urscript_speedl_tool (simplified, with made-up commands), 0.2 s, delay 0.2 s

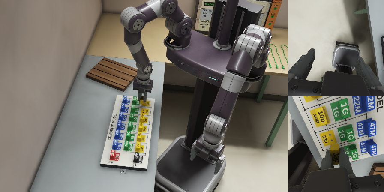R 41 1169 1262, 0 100 1, -98 0 20, 18. L 280 1024 747, 0 100 0, -80 0 60, 94. Base. Camera 1270, 3 67 74, 100 -4 0

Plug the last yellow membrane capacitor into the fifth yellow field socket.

right: speedl(in_tool([0.003, 0.000, 0.048, -0.02, 0.01, -0.02]), a=5)
right: rq_move(255)
left: speedl(in_tool([0.000, 0.000, 0.000, 0.00, 0.00, 0.00]), a=5)
left: rq_move(0)
set_base([0.000, 0.000, 0.00])
